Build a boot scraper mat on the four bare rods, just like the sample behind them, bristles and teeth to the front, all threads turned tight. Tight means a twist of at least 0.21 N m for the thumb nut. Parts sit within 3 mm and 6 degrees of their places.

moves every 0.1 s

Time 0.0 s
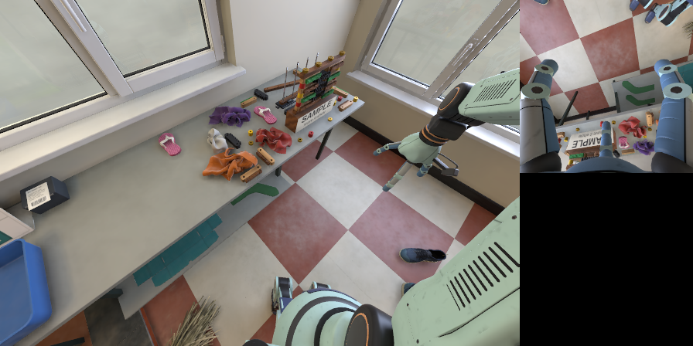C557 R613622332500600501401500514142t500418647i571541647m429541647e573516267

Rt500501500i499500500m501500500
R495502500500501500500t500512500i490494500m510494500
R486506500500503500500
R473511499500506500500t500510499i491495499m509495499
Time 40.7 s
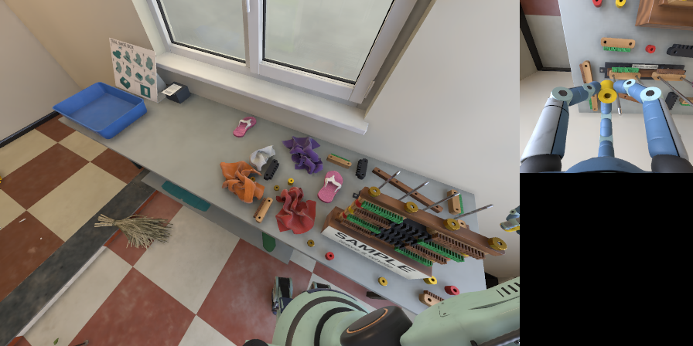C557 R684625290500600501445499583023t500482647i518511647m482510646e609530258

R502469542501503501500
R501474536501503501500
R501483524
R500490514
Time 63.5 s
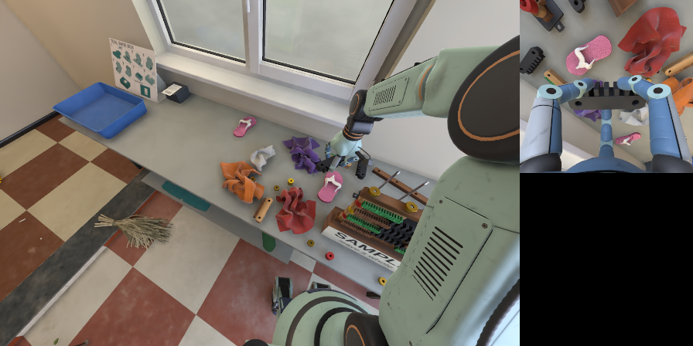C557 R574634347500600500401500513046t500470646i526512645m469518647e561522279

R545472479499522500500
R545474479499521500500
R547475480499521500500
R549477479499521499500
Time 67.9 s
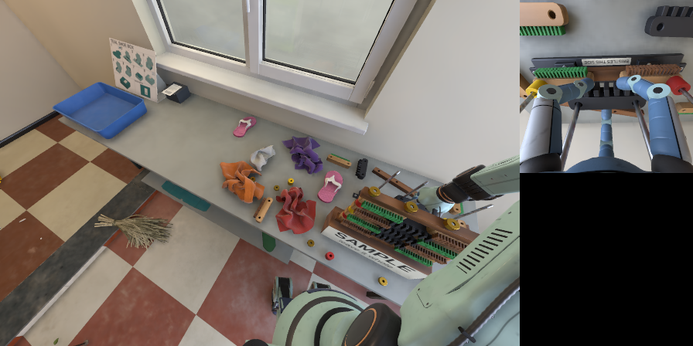C557 R653668317507599513450492586045t500471646i525511645m469518647e603537276

R500526501
R500511501
hold
R500502501t500503499i496501500m509494498
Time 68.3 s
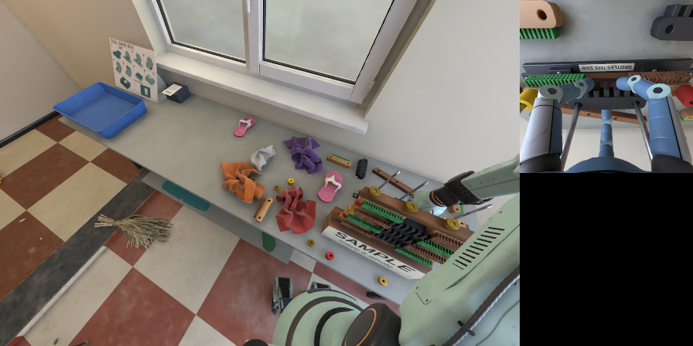C557 R653673317508599513450492586045t500471646i525511645m469518647e606541279

Rt500501500i498501500m503498500
Rt500499500i501501500m499500500
Rt500496500i503502500m498501500
Rt500494500i505503500m496502499
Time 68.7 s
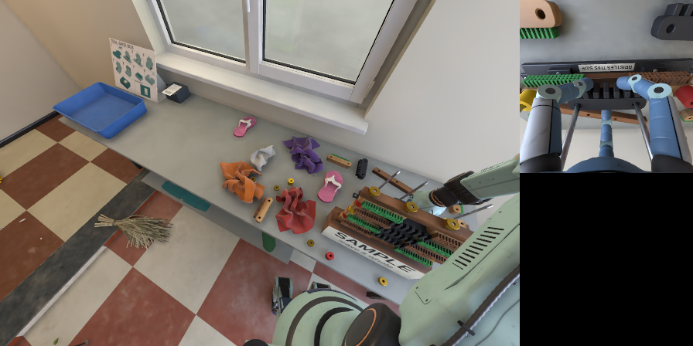C557 R653673317508599513450492586050t500468646i527511645m467519647e606542279

Rt500490500i509508501m494503499
Rt500490500i508508501m497502499
Rt500495500i505506501m501499500
hold
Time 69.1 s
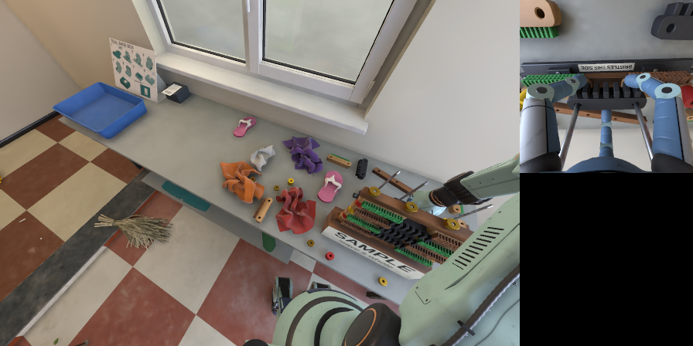C557 R653673317508599513450492586065t500459646i535519646m464521646e606542279

Rt500501501i500501501
hold
hold
hold
R500494500
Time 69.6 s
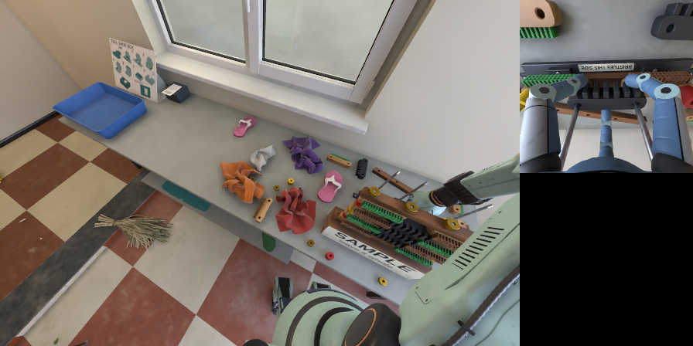C557 R653673317508599513450492586064t500460647i535520647m466520647e606542279

R500485500
R500468499
R500451499
R500441500
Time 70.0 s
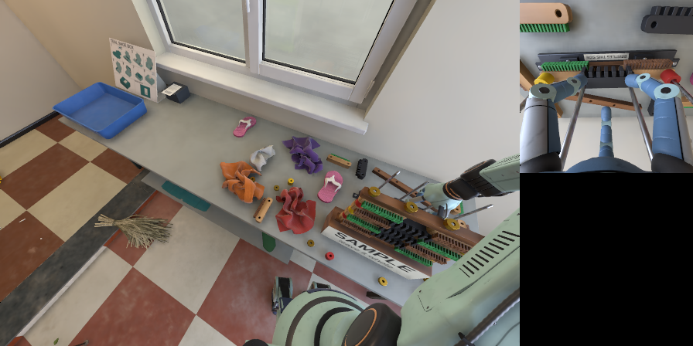C557 R653656317508599514450492586064t500460647i534520647m466520647e600533274

R500439500
R501438500
R502438498t500495500i505503500m495503500
R508445488499503501500t500489500i510506500m490506500
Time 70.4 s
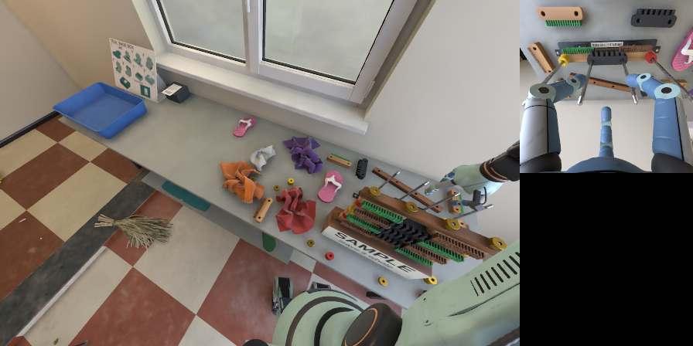C557 R653629316508599514450492586068t500457647i537521647m464521647e590521265

R516455478499508502500
R523475469500518503500
R525494464501527504500
R523507465501532505500
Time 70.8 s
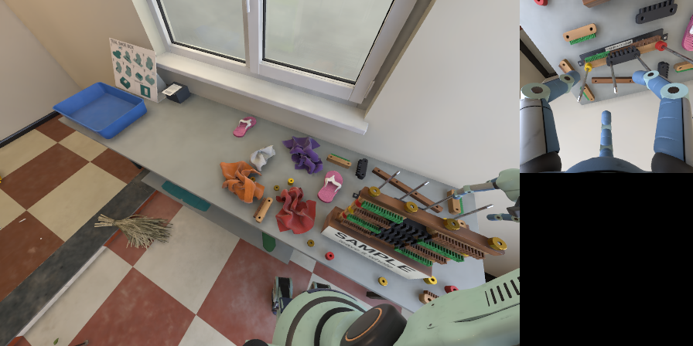C557 R663620302507599512480489597085t500449647i544525647m456525647e590518258

R520513467500534505500
R517516469500534504500
R515517471500535504500
R512519473500536504500
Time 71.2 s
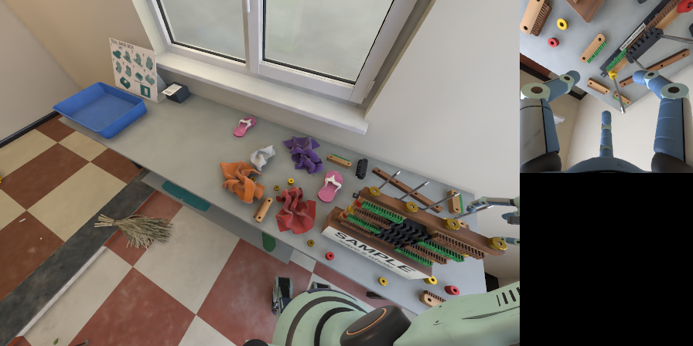C557 R670627289505599510533489594086t500449647i544525647m456525647e597520255

R509519474500535504500
R506519475500535504500
R504519475500536503500
R501521475499536503500
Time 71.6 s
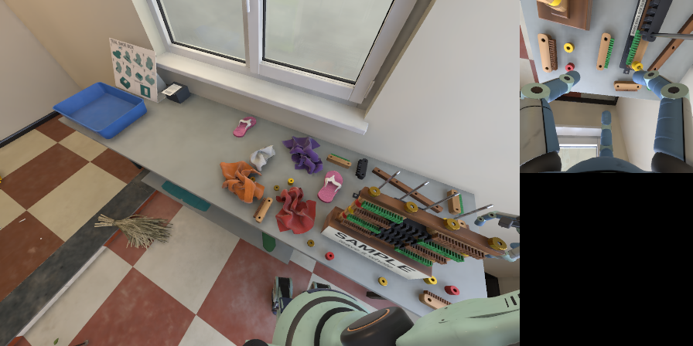C557 R673636277504600508578492563086t500449647i544525647m456526647e602522253

R499521476499536503500
R498520477499536503500
R496521476499536503500
R494522476499535502500
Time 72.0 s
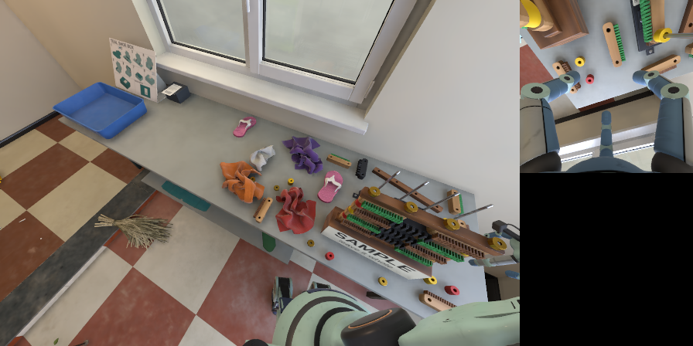C557 R671646267503600505599497513086t500449647i544525647m456526647e606524251

R492522476499536502500
R491522476499536502500
R490523476499535502500
R489524475499535501500
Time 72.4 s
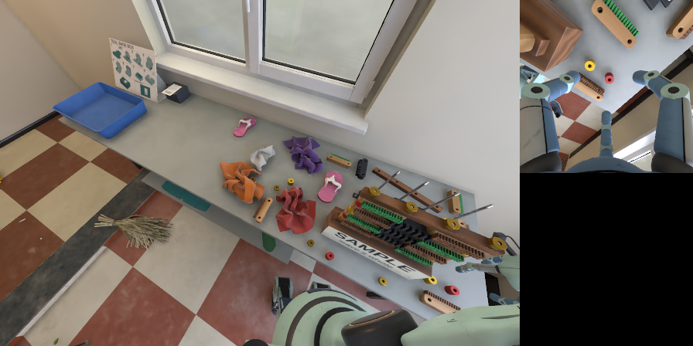C557 R667656256502600503592500460086t500449647i544525647m456526647e610526249

R488526474499534501500
R487529473499533501500
R487532473499531501500
R488534477498526501500
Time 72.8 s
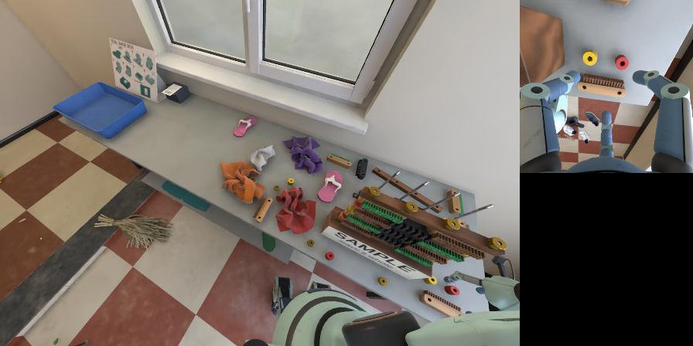C557 R662669244501600501562501421086t500449647i544525647m456526647e616531245

R491533482498520501500
R495526488499511500500
R497516494
R498508498
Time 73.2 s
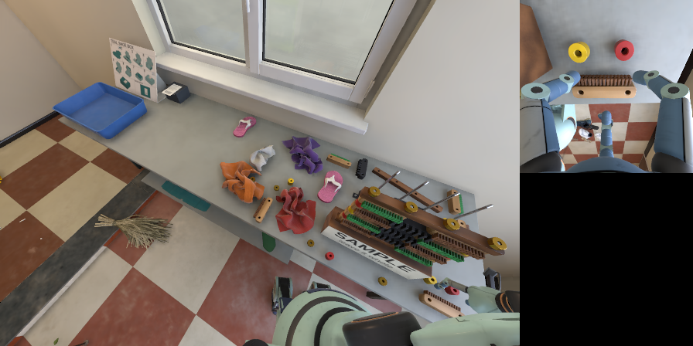C557 R660679240500600500550500413086t500449647i544525647m456526647e623537244

hold
hold
hold
R499505500
R497511500t500506500i495497500m505497500
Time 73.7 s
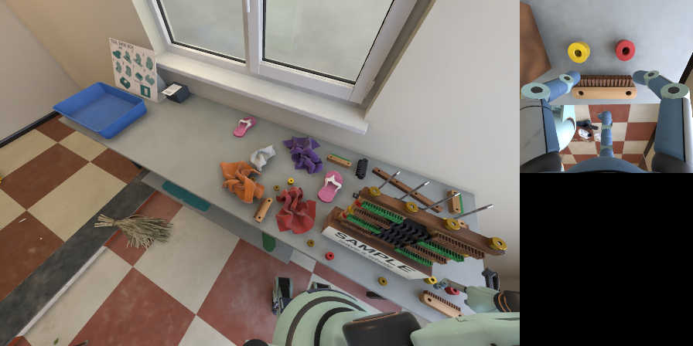C557 R659680240500600500550500414086t500449647i544525647m456526647e623538244

R497515500501500500500t500512500i490494500m510494500
R498515500t500512500i490494500m510494500
R500511500t500512500i490494500m510494500
R500507500t500511500i489494500m510494500
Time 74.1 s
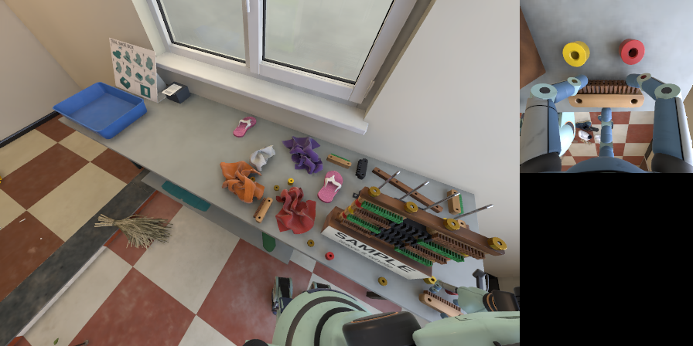C557 R658686240500600501550500414065t500460647i535520647m465520647e627542244

R500503500t500504499i495498499m504498499
R500501500t500505498i493497498m508495498
Rt500505498m510494497
Rt500507498i492497498m512493497
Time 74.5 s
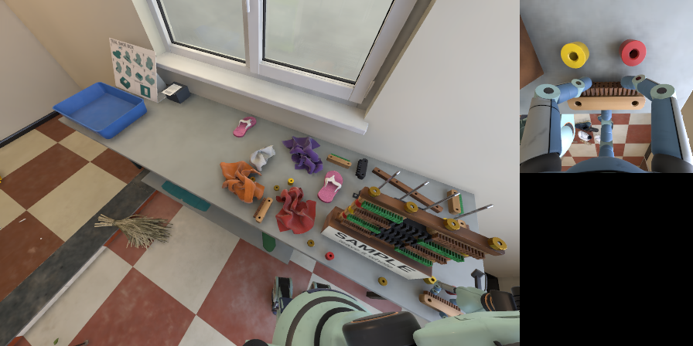C557 R659687240500600501550500414052t500467646i529515646m468519647e627543245

Ri493499499
Rm510494497
Ri494502499
Rt500504499m510493497
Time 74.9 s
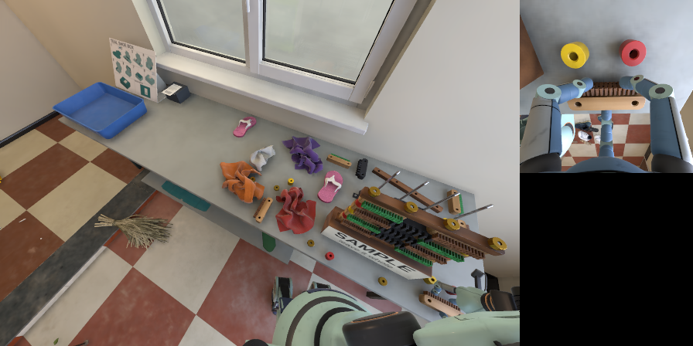C557 R659687240500600501550500414050t500469646i528514646m468519647e627543245

hold
hold
hold
R501491502i494503499
R503480506500499500500
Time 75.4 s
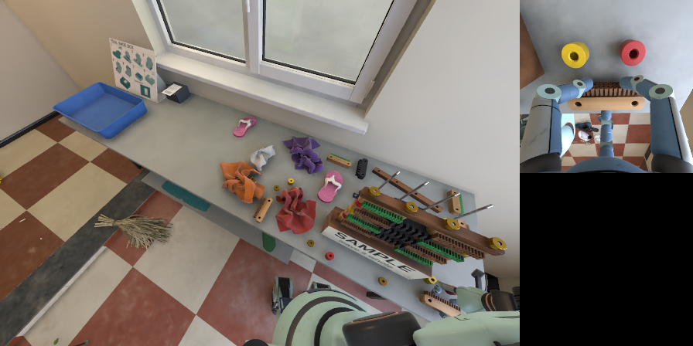C557 R659686240500600501550500414050t500469646i527515646m467518647e626542245

R506467513500494500500
R510459519500488500500
R512459522500479500500
R512463524500472500500
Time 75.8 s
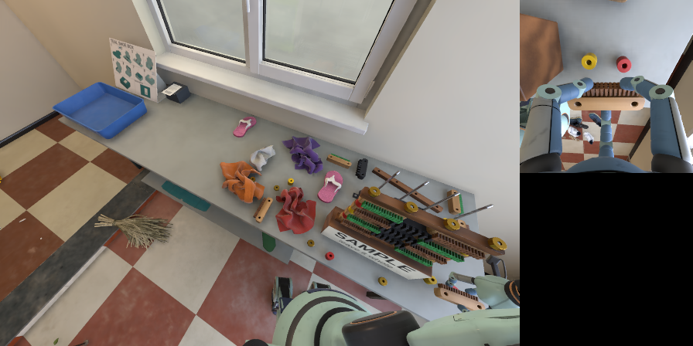C557 R663669248501600501566500425050t500469646i527516646m467519647e617532247

R512468524500469500500
R510471523500467500500
R508474523500466500500
R505476523500466500500
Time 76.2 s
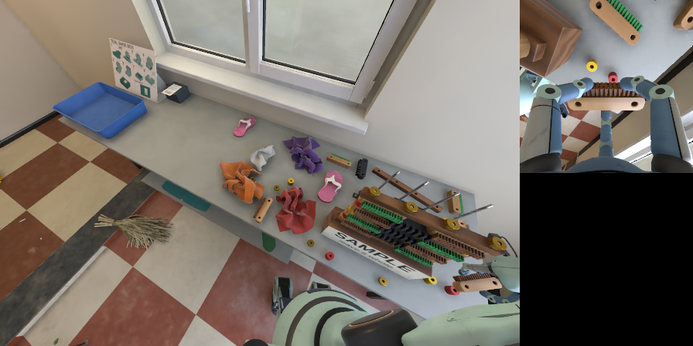C557 R667656258501600501594499465050t500469646i527516646m467519647e610527250

R504476522500466500500
R503477522500465501500
R502478521500465501500t500504499i495497498m512494497
R502479521501466500500
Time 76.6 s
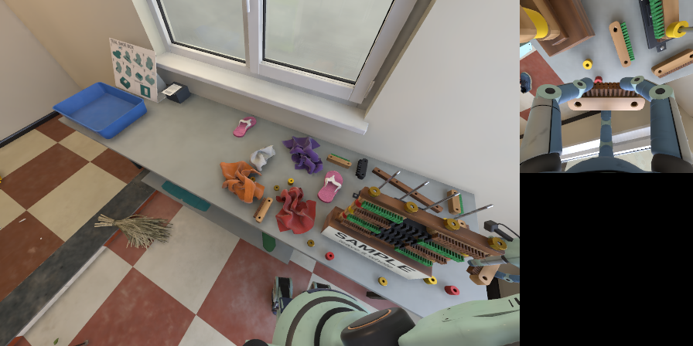C557 R668646268500600500598500518050t500469646i527515646m467519647e605525252

R502479521501465500500
R501479521500465500500i495501499m511493497
R500479521500465500500
R500479521501465500500
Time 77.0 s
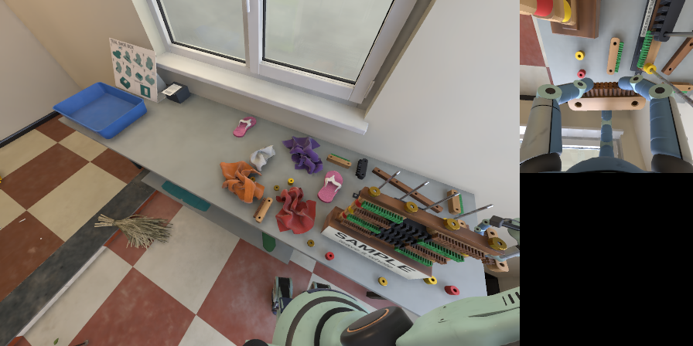C557 R668636277500600501575499566049t500470646i527513645m468519647e601523254

R498479521501465500500i494502499m510492497
R496479521500466500500
R494478522500465499500
R492478522500466500500
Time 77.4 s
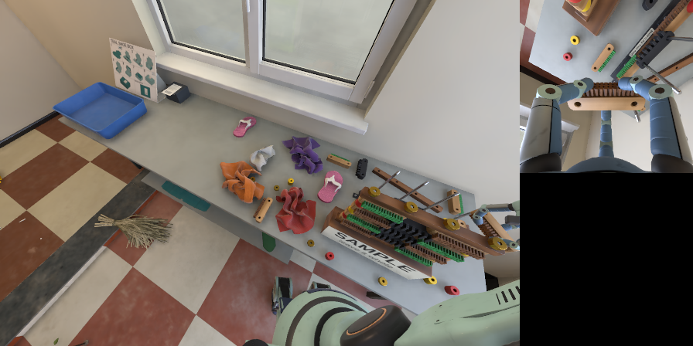C557 R667627286501600501531499595049t500470646i526514645m467519647e597521256

R490477523500466500500
R489477524501466500500i495503499m510492497
R487476526501467500500
R485475528500469500500
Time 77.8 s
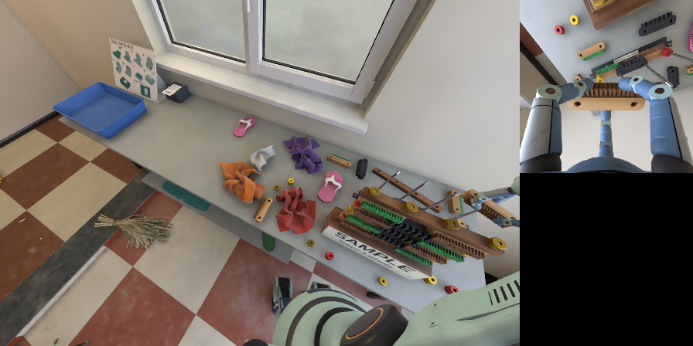C557 R662617297500600502480498598049t500470646i526514645m466518647e592519258

R486476528500474500500i496499499m512494497
R488479526500479500500
R491485519500487500500
R494491512501494500500
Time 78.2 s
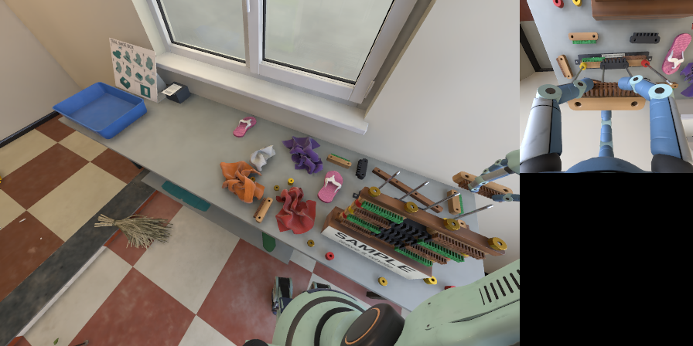C557 R656608308500600501450499587049t500470646i526513645m467519647e588518260

R497495506
hold
R501500500500500500500
R501500500
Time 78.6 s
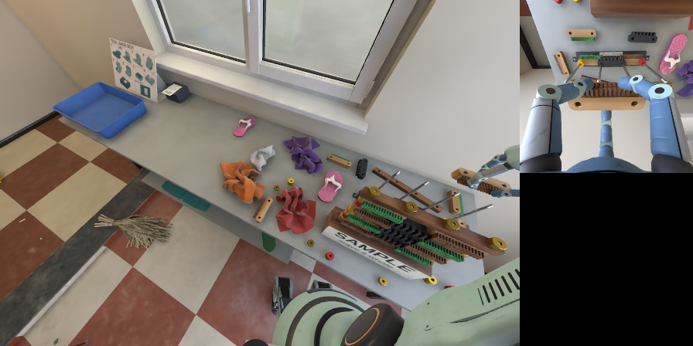C557 R655606310501600502448499586049t500470646i526513645m467519647e588518260

hold
Ri495501499m510492497 B499495500
B498487500
B498479500
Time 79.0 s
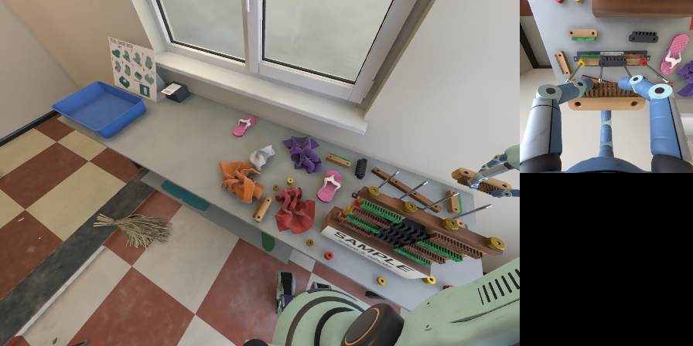C557 R656606310501600502448499586049t500470646i526513645m467519647e589518260

R503501499 B498474500
B497473500
B497475500
Ri495502499 B498482500
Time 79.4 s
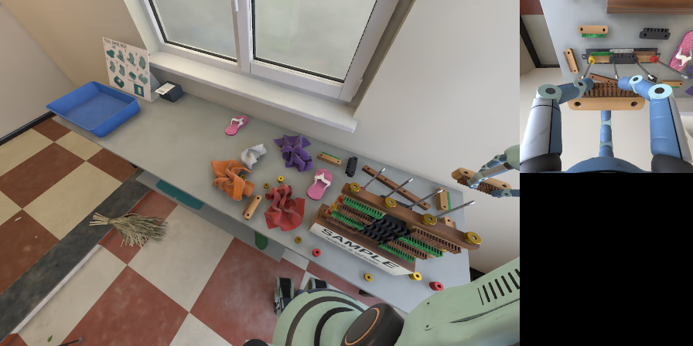C557 R655607310500600502448499586049t500470646i526513645m467518647e587518260

B499491500
hold
hold
hold
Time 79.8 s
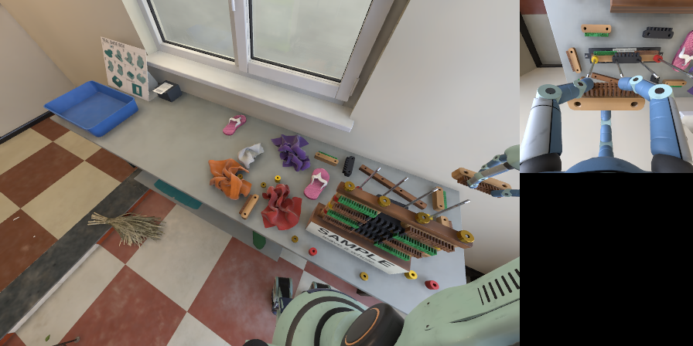C557 R656606310501600502448499586049t500470646i526513645m467518647e588518260

hold
hold
hold
R500502500
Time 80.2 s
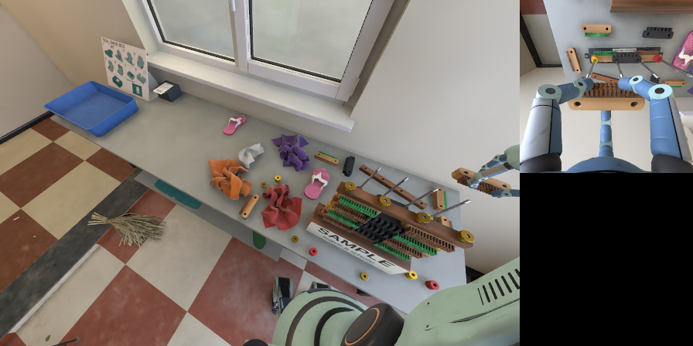C557 R655606310500600502448499586049t500470646i526513645m467518647e588518260

R501512501500500499500
R502523501499500499500
R502529501499500499500
R502531501
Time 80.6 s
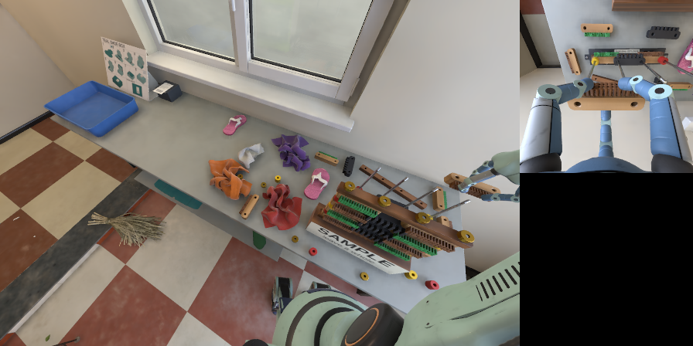C557 R656615310502600501448500586049t500470646i526513645m467518647e590520262

R500524501500500499500
R499517500
R499511499
R500508500
